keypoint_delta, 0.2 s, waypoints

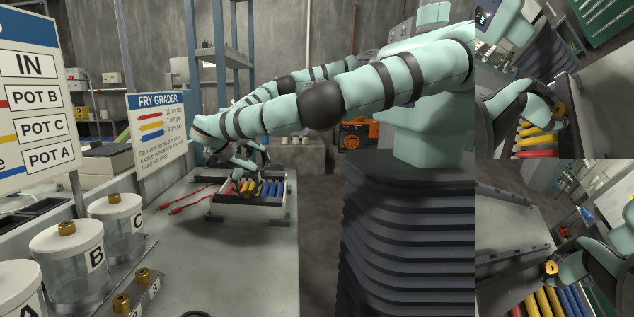R 56 270 855, 0 100 0, 96 0 30, 26, tips 13 19 104, 18 57 105, 4 58 106. L 17 273 652, 0 100 1, -98 0 -21, 25, tips 12 -16 104, 18 -54 106, 4 -53 105. Base. Camera 1229, -1 26 97, 100 4 0

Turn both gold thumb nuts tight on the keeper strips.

R500500501516500518486500480t500507499i500499500m500497499 L499500501514500515484500482t500495500i499505498m500501499 B500500500
